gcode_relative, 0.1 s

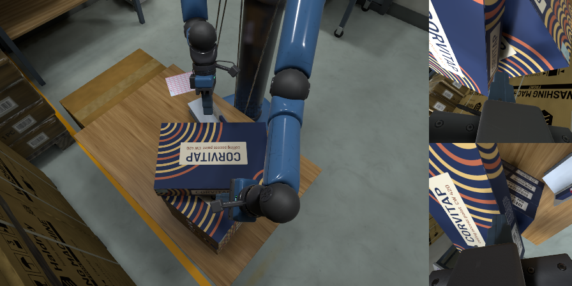R 451 142 1008, 32 29 -90, -79 -45 -43, 0. L 655 343 1003, 3 -57 -82, 80 50 -32, 0. Base. Camera 850 471 1694, -40 -31 -86, -59 80 -1

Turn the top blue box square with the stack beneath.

T1 G91 G1 X-7.2 Y0.2 Z-1.2 A-0.3 B-1.0 C1.2 S0.0
T2 G91 G1 X3.2 Y-5.2 Z1.1 A0.4 B0.1 C-2.1 S0.0
